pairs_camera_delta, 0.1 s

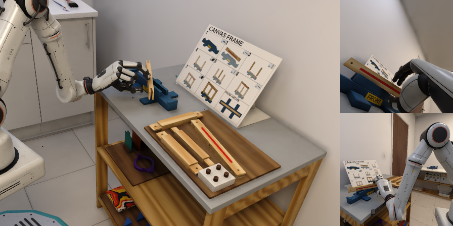R -112 -125 1316, 90 29 33, 42 -78 -47, 46, tips 21 33 176, 33 100 178, 9 100 178, -14 57 94, -30 55 85. Base. Camera 671, 10 -84 -52

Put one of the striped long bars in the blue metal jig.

position x=+0 y=-12 z=-3 rotation rx=+7.4 ry=-6.1 rz=+1.7 grip=-7 thumb thumb_x=+0 thumb_y=+3 thumb_z=+0 index index_x=+0 index_y=-3 index_z=+0 middle middle_x=+0 middle_y=-5 middle_z=+0 ring ring_x=+0 ring_y=+0 ring_z=+0 little little_x=+0 little_y=+0 little_z=+0 | base forward=+0 left=+0 turn_left=+0.0
